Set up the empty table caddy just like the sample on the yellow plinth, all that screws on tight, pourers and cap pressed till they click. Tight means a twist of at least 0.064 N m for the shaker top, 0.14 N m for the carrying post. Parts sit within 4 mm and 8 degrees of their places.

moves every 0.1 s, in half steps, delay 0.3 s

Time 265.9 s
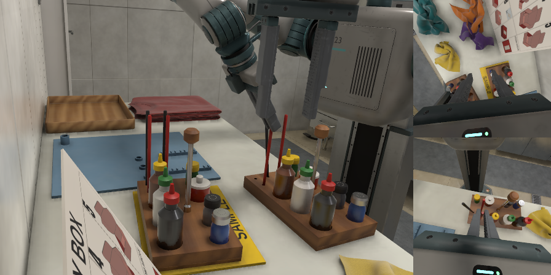C520 R545564453552583523541500409011e481482514 L530535375500600500401500486057e615466369

hold
hold
hold
hold
hold
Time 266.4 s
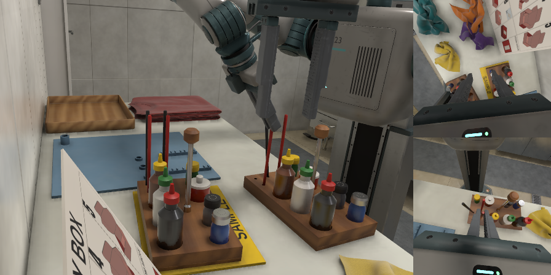C520 R545564453552582523541500409011e481482513 L530535375500600500401500486057e615466369

hold
R502500502500500500514
hold
hold
hold
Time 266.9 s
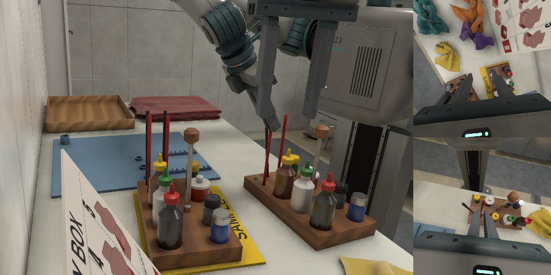C520 R545564453552582523541500409019e481482513 L530535375500600500401500486057e615466369

hold
hold
hold
hold
hold
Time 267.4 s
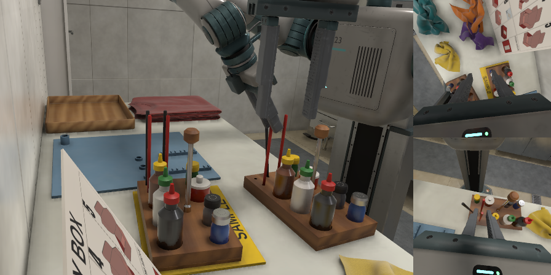C520 R545564453552582523541500409025e481482513 L530535375500600500401500486057e615466369

R500480502
R500458502
R500426502500502500500
R501406506500506500500
R502412516500520498500
R501436528503538494500
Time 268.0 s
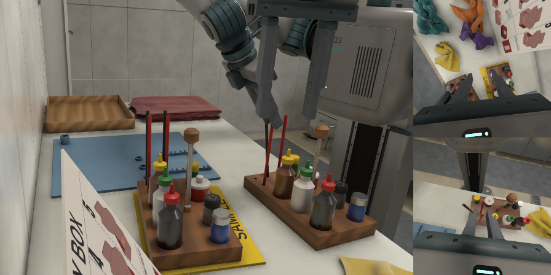C520 R544559453552582523540500409025e481479515 L530535375500600500401500486057e615466369

R495466546503564488500e473482628
R489488557502586484500
R487506561500594482500
R489516557498588484500
R493526543497568488500
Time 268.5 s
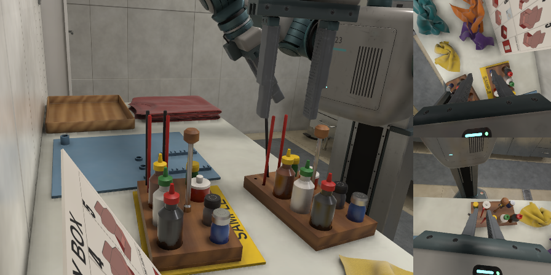C520 R544547459560580506511500401025e479472534 L530535374500600500401500486057e615466369

R497532528499544492500
R499526512500524496500
hold
hold
hold
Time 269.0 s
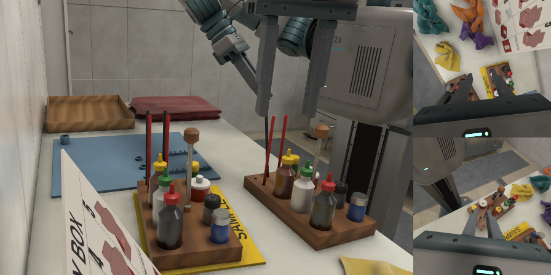C520 R542552467563574477466500406025e476475560 L530535375500600500401500486057e615466369

hold
hold
hold
hold
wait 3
R502500500
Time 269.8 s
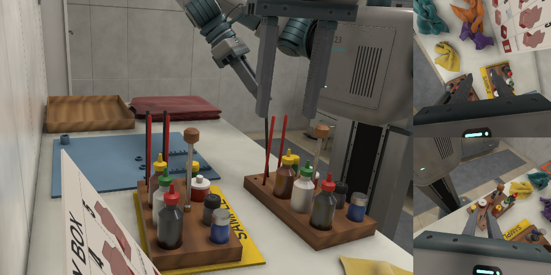C520 R542553467562574476464500407025e476475560 L530535375500600500401500486057e615466369

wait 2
R504512500
R506526499
R506540499
R504548498
R502548500
R502542502
R502528502
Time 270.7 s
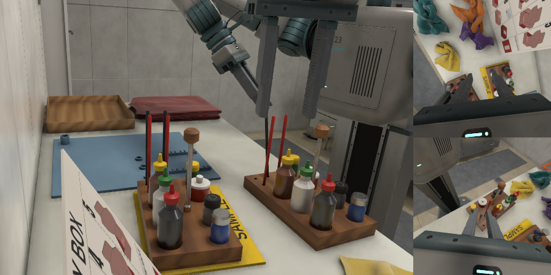C520 R542559467563574476464500407025e475478558 L530535375500600500401500486057e615466369

hold
hold
R502500500
R502500500500500500475
hold
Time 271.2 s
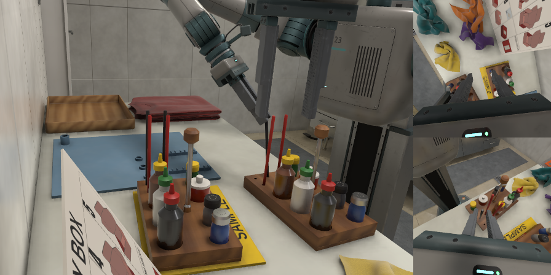C520 R542564467563574476464500407025e474480556 L530535375500600500401500486057e615466369

hold
hold
hold
hold
R506496499500500502509
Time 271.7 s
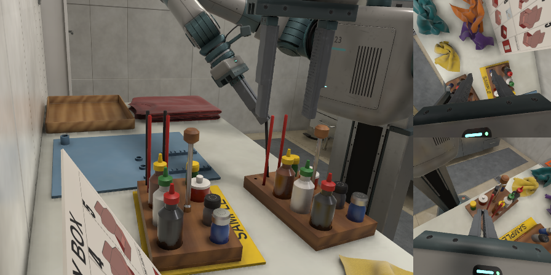C520 R542565467563574476464500407007e474481556 L530535375500600500401500486057e615466369

R508496499501500506500
R512496497503500508500
R517496496503500510500
R517496494505500511500
R517496494505500513500
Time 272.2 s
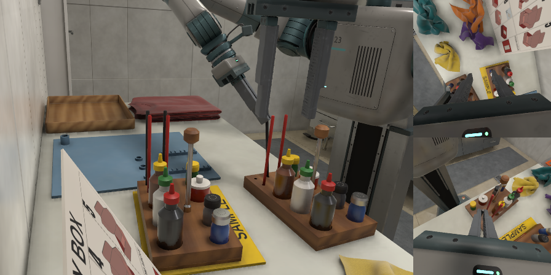C520 R543564466561576477464500407007e475478555 L530535375500600500401500486057e615466369

R519496494505500513500
R519498496503500512500
R517498496503500510500
R512500497503500508500
R508500499
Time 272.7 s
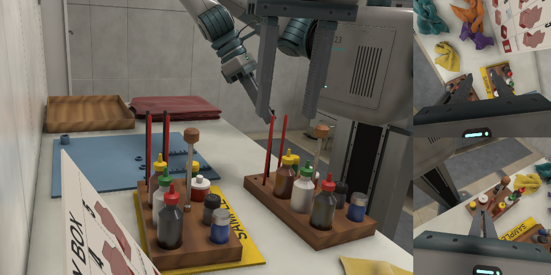C520 R546564465555581479464500407007e479470548 L530535375500600500401500486057e615466369

hold
hold
hold
hold
R502500500500500500515
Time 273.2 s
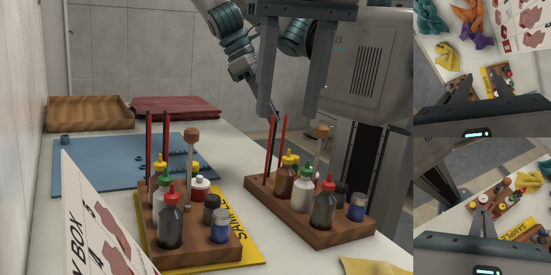C520 R548564464552583480464500407007e481466544 L530535375500600500401500486057e615466369

R502500500500500500503
R502498500500500500497
hold
R502498502500500500497
hold
R502500502500500500497
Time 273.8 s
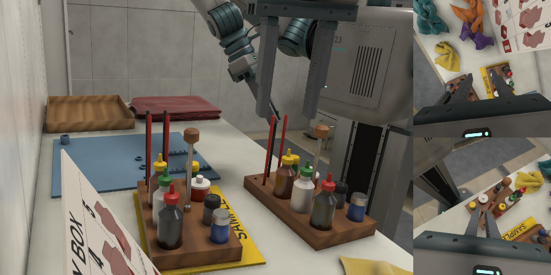C520 R548564464552583480464500407019e481466544 L530535375500600500401500486057e615466369

hold
hold
hold
hold
R502498500500500500513
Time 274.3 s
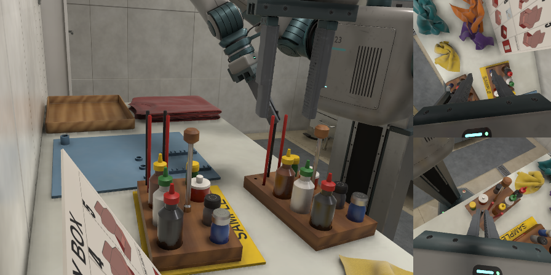C520 R548564464552583481464500407012e481466544 L530535375500600500401500486057e615466369

hold
hold
hold
R502498502
hold
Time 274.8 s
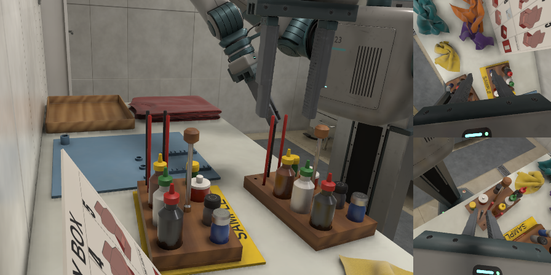C520 R548564464552583481464500407025e481466544 L530535375500600500401500486057e615466369

R502488502
R502472502
R502444500
R500414500
R492406503500498502500
R477422503501496506500
R451458506505492513500
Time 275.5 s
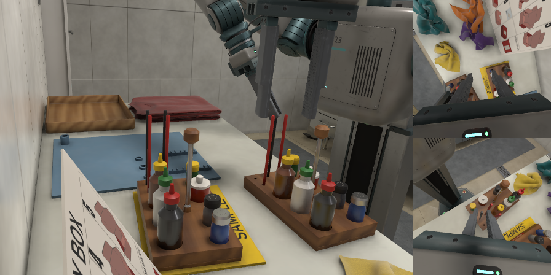C520 R548557464552583480464500407025e482463547 L530535375500600500401500486057e615466369

R414496508506486519500
R382528510509480525475
R356548511510478531500e494512483
R341556513510476535500e490518479
R335560512507474539500e480534483
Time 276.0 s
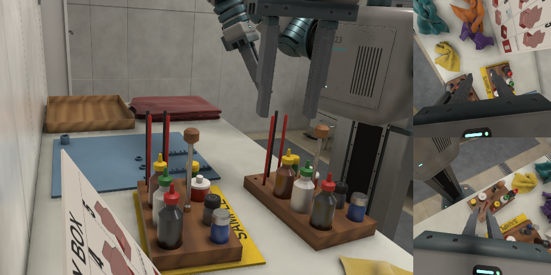C520 R536549465545588486470500404017e484460552 L530535375500600500401500486057e615466369

R331560512507474539500e473548487
R329560512505474541500e469560490
R327560512505474541500e475550489
R328560510503474543500e475554493
R328558508501474542500e474558497
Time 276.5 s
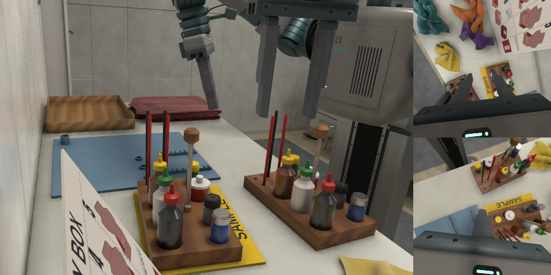C520 R503561467523597497488500401000e480468550 L530535375500600500401500486057e615466369

R328558508499476542500
R328556506497474542500e473568503
R328556506497474542500e475568507
R328556506495474542500e479562508
R328556504493474541500e483556508
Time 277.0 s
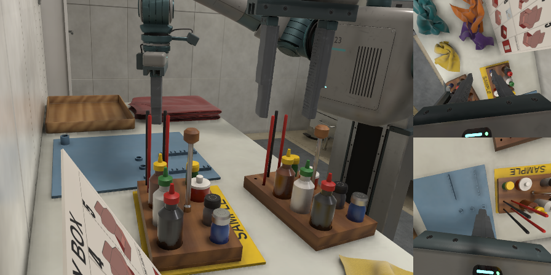C520 R468573469497600499506500400000e475479550 L530535375500600500401500486057e615466369

R331554502493474541500e480574514
R331552502491474541500
R341554503489476539500
R357554501490478535500
R389552501490482529500
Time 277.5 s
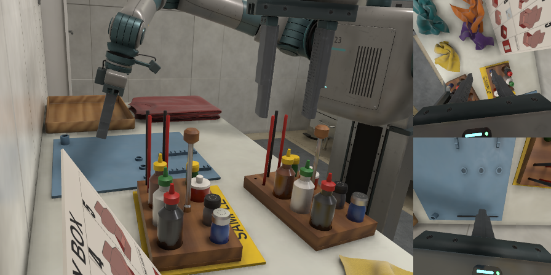C520 R433585469471595493524500403000e471492553 L530535375500600500401500486057e615466369

R426550499493488521500
R460540499
hold
R496510498498498504500
hold
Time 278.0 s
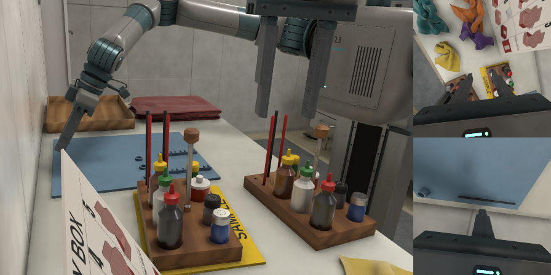C520 R411595470456589485534500406000e469503554 L530535375500600500401500486057e615466369

hold
hold
hold
R502496500
hold
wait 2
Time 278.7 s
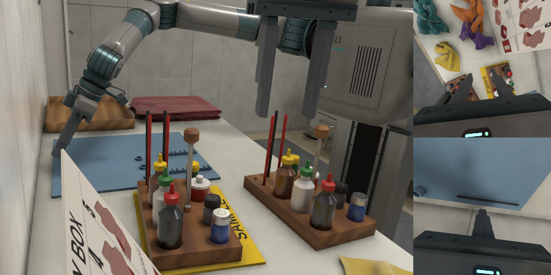C520 R410597469455588483535500406000e469504555 L530535375500600500401500486057e615466369

hold
R502496500
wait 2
R504508500
R506520501
R506532501
R504538500e498520484
R504536500e498518482
R504528500
R502516500
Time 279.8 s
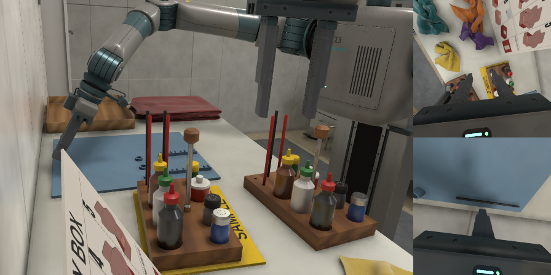C520 R411600469455588483535500406000e468506554 L530535375500600500401500486057e615466369

R504506502
R509502505
R519498508
R527498511
R531498512e500506516
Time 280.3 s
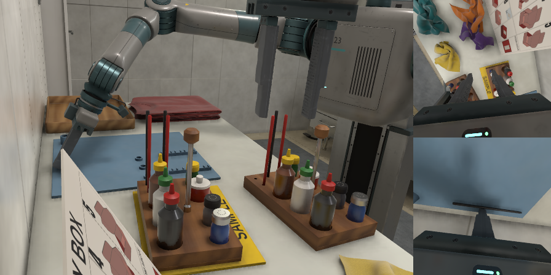C520 R411605469455588483535500406000e468508553 L530535375500600500401500486057e615466369

R535498512e500514520
R535498512e500516520
R533498512e500514518
R531498510
R527498509
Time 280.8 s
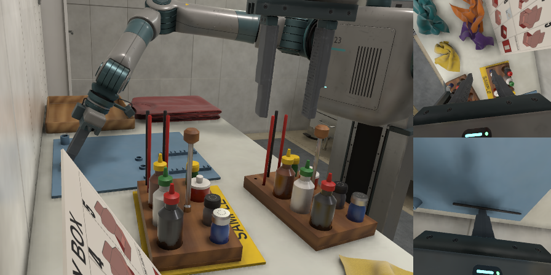C520 R416605471455588483535500406000e468509557 L530535375500600500401500486057e615466369

R521498509
R517498506
R513498506
hold
hold
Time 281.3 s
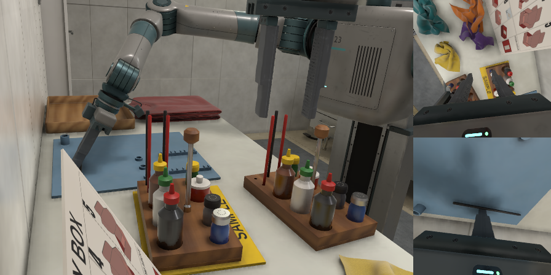C520 R421605473455588483535500406000e468509560 L530535375500600500401500486057e615465369

hold
hold
hold
R502496500
R502488500
R502476500500498500500
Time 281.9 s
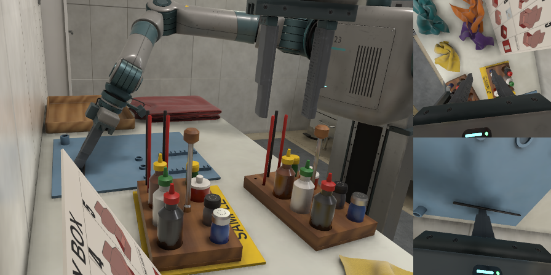C520 R422605474455588483535500406000e468509561 L530535375500600500401500486057e615465369

R502460502500492502500
R501448506498480504500
R498448514497462508500
R496456520493440511500e516488586
R495470526490428513523e519496593
R497480526488426513500e522496589
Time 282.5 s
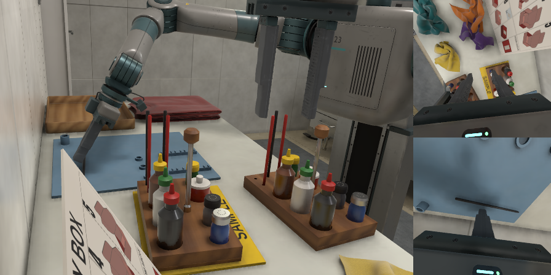C520 R422599474455587480541500409000e469506566 L530535375500600500401500486057e615465369

R499484524489430511500e521500577
R502486520487434509500e519502563
R502488518487440507500e516514552
R502488516487444507500e513536546
R500488518489448507500e511556542
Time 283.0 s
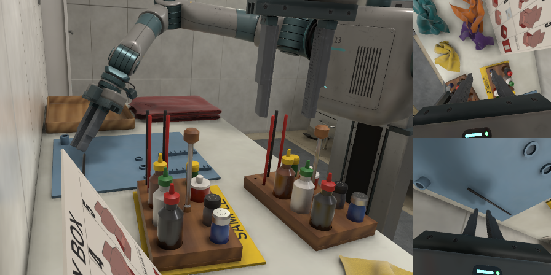C520 R421594479464582455578500438023e474505584 L530535375500600500401500486057e615466369

R502490518489448507500e511568540
R506490521487446505500e511576529 Le492504501
R508488521486442502500e508580517
R507486523484440502500e505578505
R509492525484438502500e498570486
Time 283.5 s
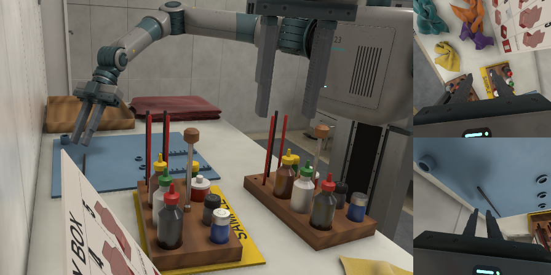C520 R421593483482577439596500471023e477515594 L530535375500600500401500486057e615466369

R509500527484436500500e488558462
R510510521486444500500
R508516515488458499500
R507514507492476499500
R505510505496488500500
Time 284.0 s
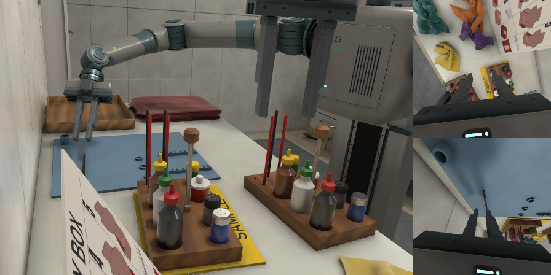C520 R422593488510570430599499513023e476528592 L530535375500600500401500486057e615466369

hold
hold
hold
hold
hold
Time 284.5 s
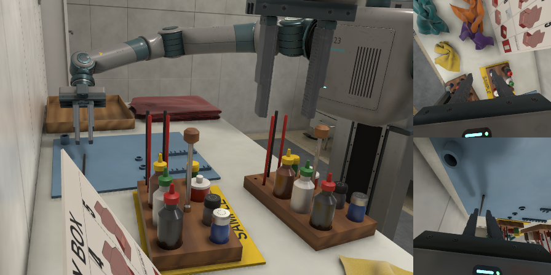C520 R422595490521567429596500527023e475531588 L530535375500600500401500486057e615466369

R502508500
R500520502
R500536500
R500542500
R502544500
R504536500
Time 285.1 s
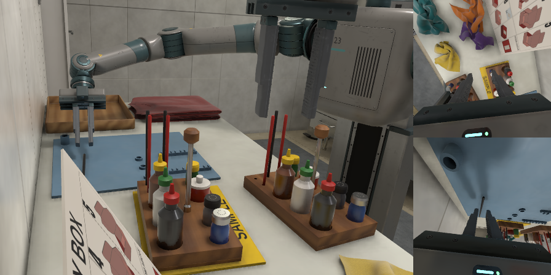C520 R422598490521567429596500528023e475533587 L530535375500600500401500486057e615466369

R504522500
hold
hold
R502498500500500502477
hold
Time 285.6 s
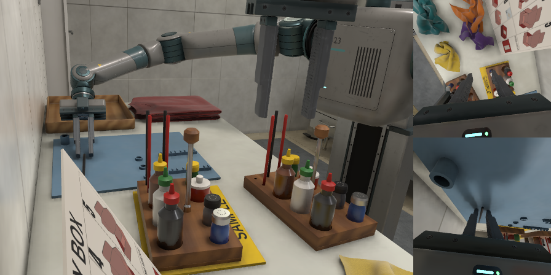C520 R422605490521567429596499528023e475536586 L529535375500600500401500486057e615466369

hold
hold
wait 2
R502482500
R504462498502500500500
R510432497504502500500
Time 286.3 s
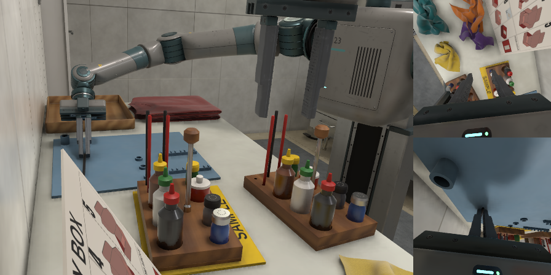C520 R422605490520567429596500528007e475536586 L530535375500600500401500486057e615466369

R523412493508506501500
R546408487520516504500
R569412482530526506500e511418546
R587418476536532506500
R598422473538536505500
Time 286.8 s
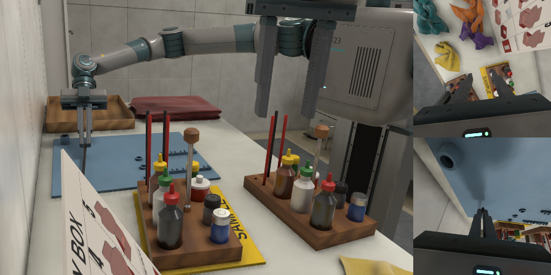C520 R425593489517571431597500524007e476529591 L529535375500600500401500486057e615466369

R606424474542538503500
R610420473544542499500
R614416473549544498500
R620412474551546496500
R624410475551548492500e472404380
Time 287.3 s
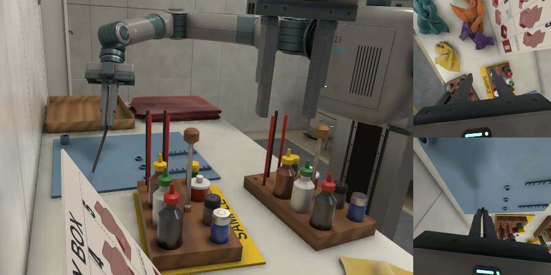C520 R444578484500587451600499500007e477513595 L530535375500600500401500486057e615466369

R630410473552548488500e476400360
R636414472552550484500e485398343
R646424471555550478500e494404334
R655434470555552474500e504412329
R663442467554554468500
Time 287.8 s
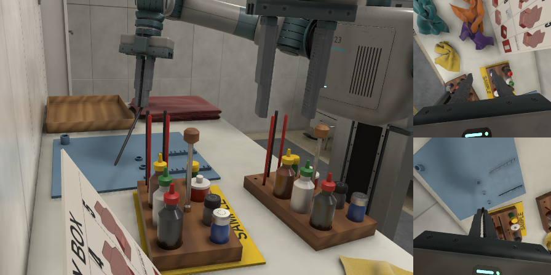C520 R469560478495599484594499467007e473494574 L530535375500600500401500486057e615466369

R669452464553556464500
R674460460549556458500
R676472457546556453500
R679484455542556451500
R671496454538554450500
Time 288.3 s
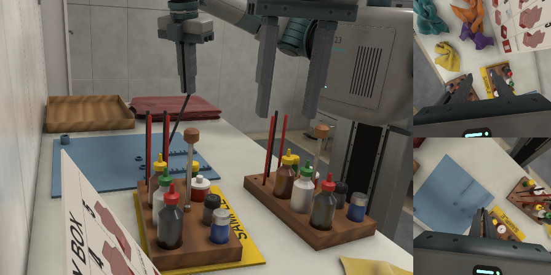C520 R500550471516597519575500434007e475480542 L530535375500600500401500486057e615466369

R650508458530548453500e500544432
R619518464523540460500
R581528476513528471500
R550530486506518483500
R525522493
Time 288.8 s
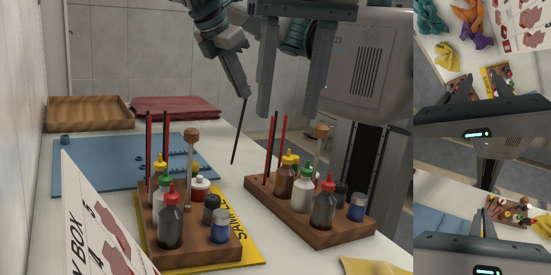C520 R532549462552580529548501412007e476485525 L530535375500600500401500486057e615465369

hold
hold
hold
hold
hold
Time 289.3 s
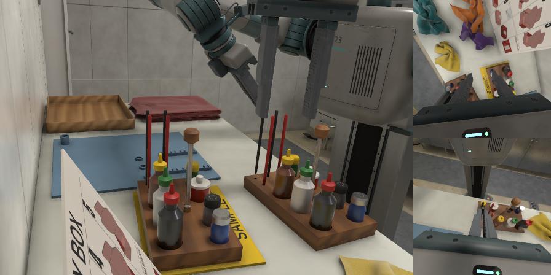C520 R538554460560575527541500409007e475490523 L530535375500600500401500486057e615465369

hold
R500500502
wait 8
R504506502
R506514503
R506520503
R504522502
R502524502
R502524502
